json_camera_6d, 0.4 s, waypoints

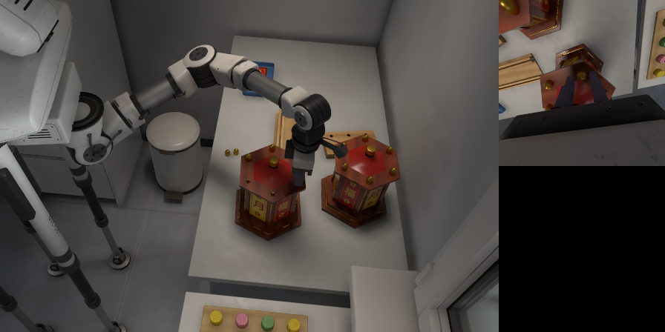R 127 24 1119, -4 63 78, -13 77 -63, 30. Base. Camera 1102, 3 -63 -78
{"arm": {"position": [0.127, 0.024, 1.119], "rotation": [0.990, 0.126, -0.058, -0.134, 0.767, -0.628], "gripper": 0.030}, "base": [0.000, 0.000, 0.000]}

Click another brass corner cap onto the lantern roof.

{"arm": {"position": [0.127, 0.023, 1.118], "rotation": [0.990, 0.127, -0.058, -0.135, 0.767, -0.628], "gripper": 0.000}, "base": [0.000, 0.000, 0.000]}
